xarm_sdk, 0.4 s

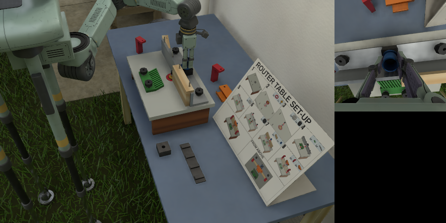R 675 -6 195, 0 0 -100, -14 -99 0, 34. Base. Camera 249 -1058 1030, 22 67 -71, 95 -30 1
arm.set_servo_cartesian([674.6, -6.1, 195.3, -180.0, -0.3, -7.8])
arm.set_gripper_position(242)
base.move(0.0, 0.0, 0.0)

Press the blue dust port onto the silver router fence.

arm.set_servo_cartesian([674.6, -6.2, 184.2, -180.0, -0.2, -7.8])
arm.set_gripper_position(180)
base.move(0.1, 0.0, 0.0)
